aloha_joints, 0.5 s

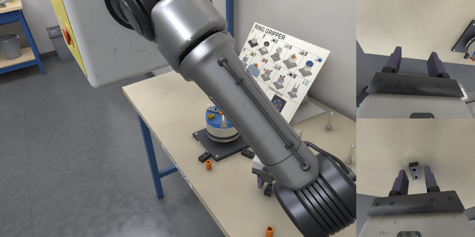R joints 18 48 -70 107 34 -69 31, 295 -245 30, 1 0 -100, 50 -87 0, 38. L joints 48 74 -79 124 63 -73 50, 350 358 229, 0 0 -100, -6 -100 0, 60. Torso joints 598. Base. Camera -140 -662 698, 32 75 -58, 88 -46 -11
[0.841, 1.291, -1.375, 2.166, 1.108, -1.267, 0.871, 0.64, 0.310, 0.843, -1.215, 1.869, 0.601, -1.210, 0.538, 0.41, 0.598, 0.000, 0.000, 0.000]

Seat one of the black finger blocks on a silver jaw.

[0.841, 1.291, -1.375, 2.166, 1.108, -1.267, 0.871, 0.64, 0.301, 0.820, -1.221, 1.819, 0.589, -1.180, 0.526, 0.00, 0.598, 0.000, 0.000, 0.000]
